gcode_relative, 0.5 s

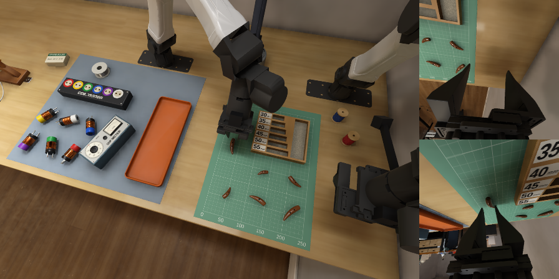R 311 12 34, 50 -2 -86, 1 100 -2, 24. L 395 296 106, 2 -1 -100, 6 100 0, 75. Camera 586 45 588, -40 -16 -90, -27 96 -5

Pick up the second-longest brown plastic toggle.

T1 G91 G1 X-1.2 Y-0.8 Z-20.8 A0.7 B0.0 C-1.4 S23.9
